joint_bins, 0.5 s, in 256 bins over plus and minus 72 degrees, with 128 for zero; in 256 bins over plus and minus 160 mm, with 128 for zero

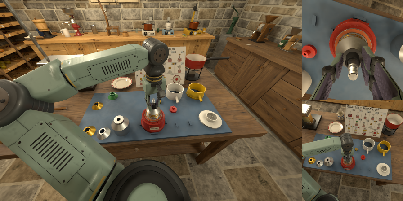R joints -62 112 67 124 59 95 96, 568 -47 167, 0 0 -100, -27 96 0, 33. Torso joints 616. Base. Head -5 45. Camera 237 -7 529, 70 -6 -71, -9 -100 0

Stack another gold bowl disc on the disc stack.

128 128 128 128 128 128 128 108 128 128 128 128 128 128
